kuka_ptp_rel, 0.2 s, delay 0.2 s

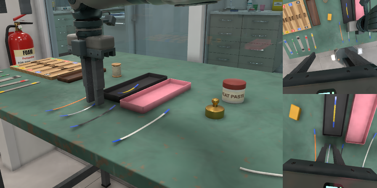R joints 88 -6 -95 78 -91 85 -97, 564 166 20, 0 0 -100, 2 -100 0, 24. L joints -23 131 32 120 124 -74 45, 467 341 250, 0 0 -100, 0 -100 0, 128. Torso joints 671. Camera 157 -372 272, 69 63 -34, 67 -74 -2

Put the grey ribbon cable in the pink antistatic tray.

; hold
